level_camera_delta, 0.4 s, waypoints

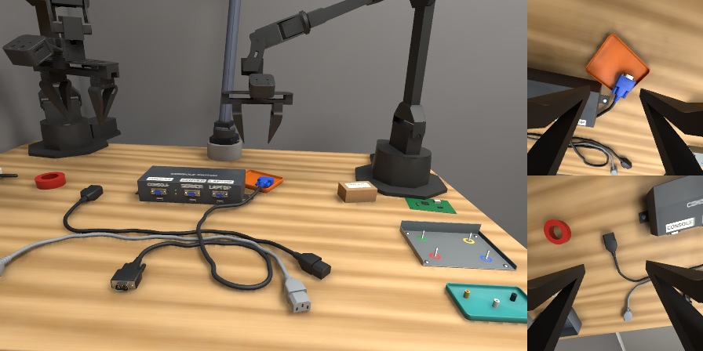R -332 139 618, -4 100 3, 97 4 -24, 66. L -10 200 727, 0 100 -6, 99 0 11, 54. Camera 310, 1 37 93, 100 -3 0

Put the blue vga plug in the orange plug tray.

R500500500 L500487500500500500500
